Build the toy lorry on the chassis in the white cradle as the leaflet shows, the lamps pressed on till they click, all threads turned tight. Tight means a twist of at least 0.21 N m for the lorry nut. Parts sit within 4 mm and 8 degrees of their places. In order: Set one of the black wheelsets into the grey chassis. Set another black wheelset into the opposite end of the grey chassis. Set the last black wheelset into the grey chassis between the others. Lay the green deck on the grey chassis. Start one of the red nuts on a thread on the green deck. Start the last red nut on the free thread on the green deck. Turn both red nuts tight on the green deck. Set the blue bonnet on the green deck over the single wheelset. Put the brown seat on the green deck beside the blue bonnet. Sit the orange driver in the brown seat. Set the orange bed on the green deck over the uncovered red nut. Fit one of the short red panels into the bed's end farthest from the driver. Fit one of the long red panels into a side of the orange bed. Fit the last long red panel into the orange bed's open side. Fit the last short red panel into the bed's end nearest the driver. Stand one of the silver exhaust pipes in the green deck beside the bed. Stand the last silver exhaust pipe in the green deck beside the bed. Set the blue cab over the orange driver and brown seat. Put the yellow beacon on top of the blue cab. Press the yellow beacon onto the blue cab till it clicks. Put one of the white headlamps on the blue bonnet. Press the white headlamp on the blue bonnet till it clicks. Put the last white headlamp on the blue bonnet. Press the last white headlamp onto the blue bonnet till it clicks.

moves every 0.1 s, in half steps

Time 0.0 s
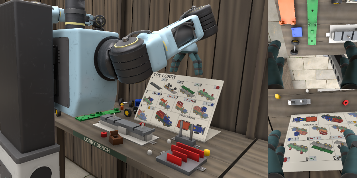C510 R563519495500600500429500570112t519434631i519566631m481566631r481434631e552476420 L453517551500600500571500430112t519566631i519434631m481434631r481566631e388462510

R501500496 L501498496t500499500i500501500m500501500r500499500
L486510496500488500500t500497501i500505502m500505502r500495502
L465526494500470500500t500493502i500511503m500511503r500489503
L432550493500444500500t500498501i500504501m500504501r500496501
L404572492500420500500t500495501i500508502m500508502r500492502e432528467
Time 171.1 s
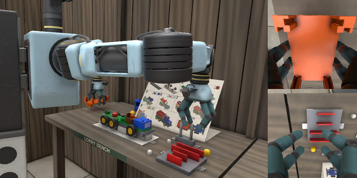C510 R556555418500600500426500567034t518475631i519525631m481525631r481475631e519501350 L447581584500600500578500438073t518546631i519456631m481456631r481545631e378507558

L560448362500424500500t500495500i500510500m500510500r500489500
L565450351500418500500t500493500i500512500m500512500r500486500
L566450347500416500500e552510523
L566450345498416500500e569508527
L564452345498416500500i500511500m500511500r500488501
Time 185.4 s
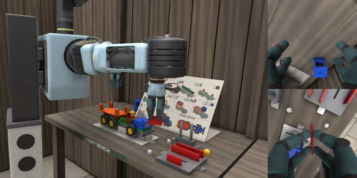C510 R525560455501600499474500403000t519491630i519507631m481508631r481492631e522502377 L477555586500600500511500599087t518552631i519448631m481449631r481552632e400508589

R389466631502438502500e576456649
R380466624502438502500
R376466621502438502500
R378464622502436502500
R381464626502436502500
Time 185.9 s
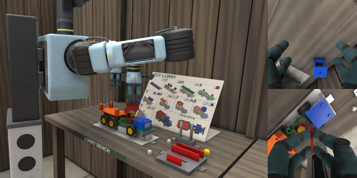C510 R502553481501600499518499402000t519491630i519507631m481508631r481492631e535493409 L477555586500600500511500599087t518552631i519448631m481449631r481552632e400508589

R383464628502436502500
R385466631502438502500
R385466631502438502500
R387470627502438502500
R399492614502444502500
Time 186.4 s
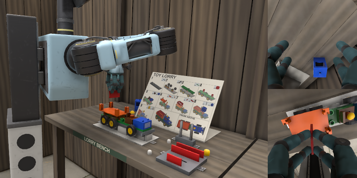C510 R479546507501600499558498418000t519491630i519507631m481508631r481492631e529489445 L477555586500600500511500599087t518552631i519448631m481449631r481552632e400508589

R413518596502452502500
R439546565504466502500
R465560538504480501500
R484550516
R493530505
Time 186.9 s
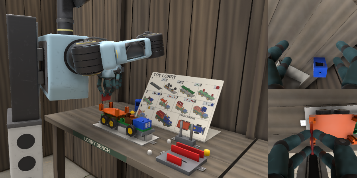C510 R470555518501600499572499431000t519491630i519507631m481508631r481492631e520493461 L477555586500600500511500599087t518552631i519448631m481449631r481552632e401508589

hold
hold
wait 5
R501500496
hold
hold
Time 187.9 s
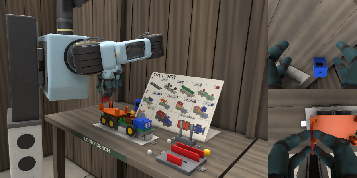C510 R470556519501600500572500431000t519491630i519507631m481508631r481492631e520494461 L477555586500600500511500599087t518552631i519448631m481449631r481552632e400508589

R499498496
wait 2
R500502498
R500506498498502498500
R502510498
R500512498
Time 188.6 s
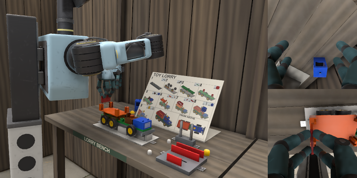C510 R470557518501600499572499430000t519491630i519507631m481508631r481492631e520494462 L477555586500600500511500599087t518552631i519448631m481449631r481552632e400508589

R500512498
R500512498e498500504
R500512498e498500504
R500514498e498500504
R498514498
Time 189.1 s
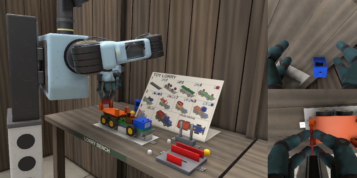C510 R470559519502600499571498430000t519491630i519507631m481508631r481492631e519495462 L477555586500600500511500599087t518552631i519448631m481449631r481552632e400508589

R499514496
R499512496
R499512496
R498512498
R498514498
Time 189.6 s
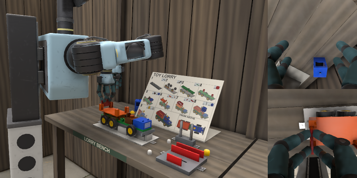C510 R470562518502600499571498430000t519491630i519507631m481508631r481492631e519495462 L477555586500600500511500599087t518552631i519448631m481449631r481552632e400508589

R500512498
hold
hold
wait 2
Rt500503499i500493497m500494497r500506498
R498498498t500501500i500501500m500499500r500499500
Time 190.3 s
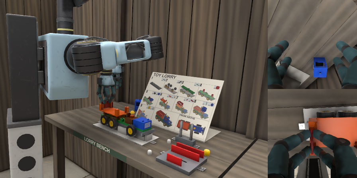C510 R470564519501600499571498430000t519491630i519507631m481508631r481492631e519496463 L477555586500600500511500599087t518552631i519448631m481449631r481552632e400508589

Rt500498500i500502500m500502500r500498500
Rt500496500i500504500m500504500r500496500
Rm500504500
Ri500504500m500504500r500497500
Ri500504500
